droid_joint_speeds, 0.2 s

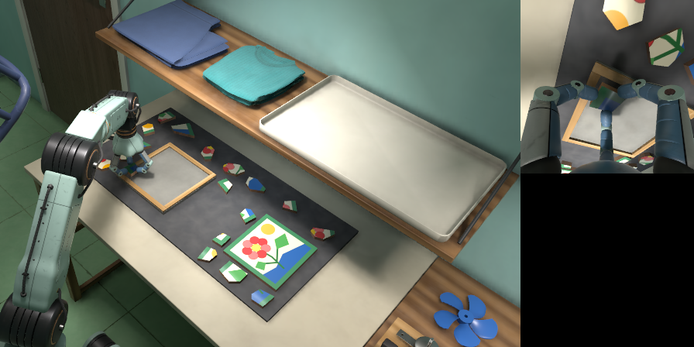R joints -34 21 78 -9 69 39, 481 289 43, 0 0 -100, 100 -5 0, 34, tips 0 -23 132, 23 11 132, -23 12 132. Torso joints 13. Base. Camera -186 -736 1178, 57 45 -69, 67 -74 7

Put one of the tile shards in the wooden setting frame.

[-0.01, 0.00, 0.00, 0.00, 0.00, 0.01, 0.87, 0.000, 0.000, 0.000, 0.000, 0.000, 0.000, 0.000, 0.000, 0.000, 0.000, 0.000, 0.000, 0.00]
